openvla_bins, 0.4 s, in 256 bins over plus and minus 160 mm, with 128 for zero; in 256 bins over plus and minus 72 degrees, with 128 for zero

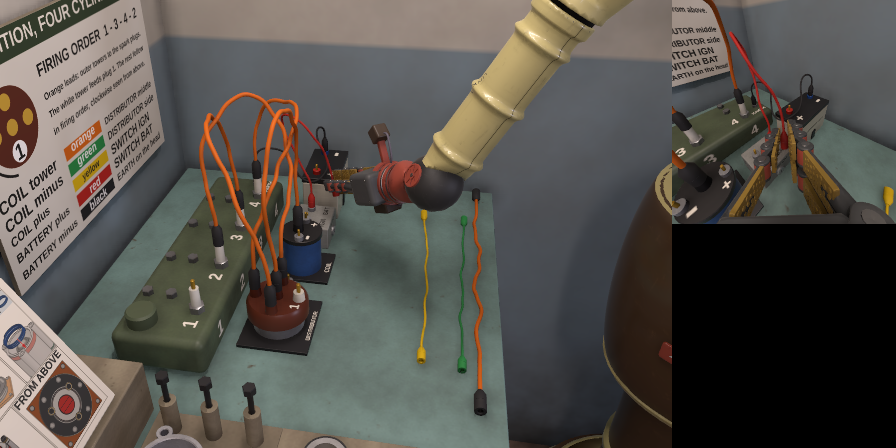R 2 -73 1115, -49 -5 87, 83 -31 46, 11. Base. Camera 1471, 0 -83 -55

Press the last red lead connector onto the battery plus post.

112 88 151 152 108 136 15 128 128 128
